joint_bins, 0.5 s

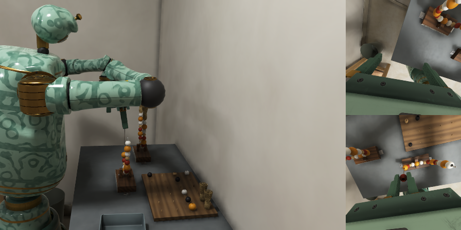R joints 102 12 -85 117 127 -120 152, 380 1 223, 15 -2 -99, -12 -99 0, 19. L joints 81 80 -63 133 135 -121 95, 360 333 215, 0 -1 -100, 1 -100 1, 110. Torso joints 275. Base. Camera 123 -1173 583, 35 90 -25, 94 -35 6

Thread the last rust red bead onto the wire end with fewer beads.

121 128 125 128 119 130 127 0 128 128 128 128 128 128 128 255 128 128 128 128
